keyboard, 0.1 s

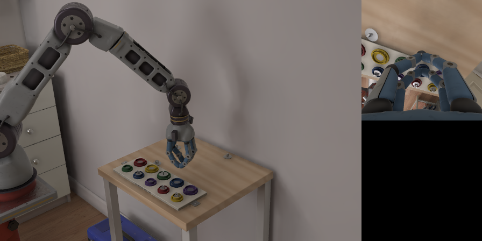R -30 767 1362, 1 100 0, 91 -1 -41, 0, tips 18 -6 145, 18 7 146, -18 4 145, -18 -5 145. Base. Camera 1634, -2 41 91, 100 5 0

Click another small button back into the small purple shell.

> a20 s9
